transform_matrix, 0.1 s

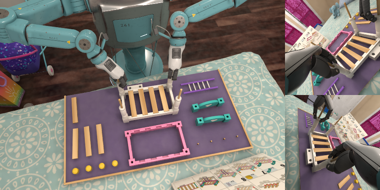R 476 -117 164, 0 -1 -100, 75 66 -1, 17, tips 14 31 124, 24 63 126, 7 64 125. L 480 118 164, 0 0 -100, -98 18 0, 17, tips 16 -31 124, 24 -62 125, 7 -63 125. Base. Camera 916 -66 876, -45 5 -89, 18 98 -3
right matrix: -0.660 0.752 -0.001 0.476 0.752 0.660 -0.009 -0.117 -0.006 -0.007 -1.000 0.164; gripper: 0.017; thumb: 0.014 0.031 0.124; index: 0.024 0.063 0.126; middle: 0.007 0.064 0.125
left matrix: -0.182 -0.983 -0.001 0.480 -0.983 0.182 0.004 0.118 -0.004 0.002 -1.000 0.164; gripper: 0.017; thumb: 0.016 -0.031 0.124; index: 0.024 -0.062 0.125; middle: 0.007 -0.063 0.125
base: 0.000 0.000 0.000

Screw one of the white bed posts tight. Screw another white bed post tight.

right matrix: -0.322 0.947 0.000 0.476 0.947 0.322 0.000 -0.116 0.000 0.000 -1.000 0.164; gripper: 0.003; thumb: 0.016 0.039 0.122; index: 0.023 0.058 0.124; middle: 0.006 0.060 0.124
left matrix: -0.544 -0.839 0.001 0.481 -0.839 0.544 0.004 0.119 -0.004 0.002 -1.000 0.164; gripper: 0.002; thumb: 0.016 -0.041 0.122; index: 0.023 -0.057 0.124; middle: 0.006 -0.060 0.124
